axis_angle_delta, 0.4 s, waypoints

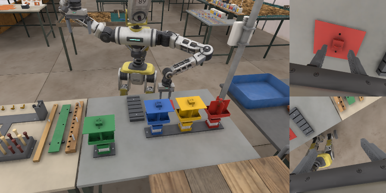R 301 -300 1317, 0 0 -100, 0 -100 0, 110. L 295 250 867, 0 0 -100, 17 -99 0, 52. Base. Camera 1302 199 1651, -79 -8 -61, -12 99 3

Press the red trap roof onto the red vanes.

right position: 0.0 0.0 0.0
left position: -0.1 0.0 -4.8; rotation: -0.23 -0.97 0.04 0.1
